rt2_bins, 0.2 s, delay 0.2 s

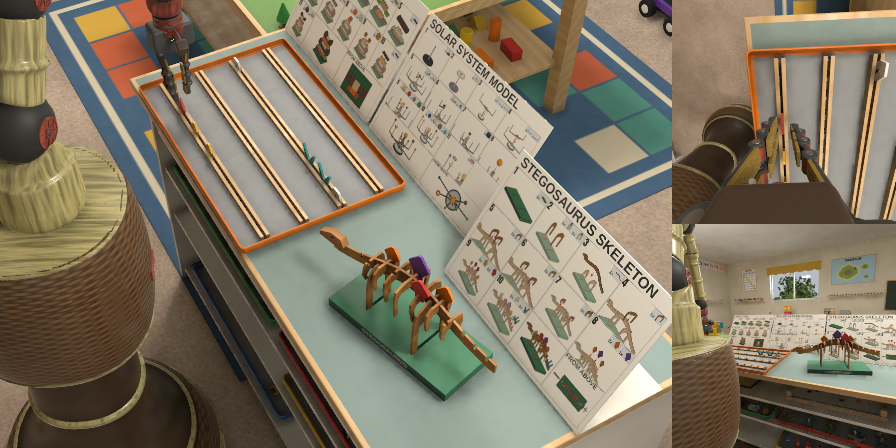R 246 492 84, 0 0 -100, 92 40 0, 20. Camera 462 -1217 1466, 5 67 -74, 100 -9 -1

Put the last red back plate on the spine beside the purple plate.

0 129 126 127 128 128 128 216
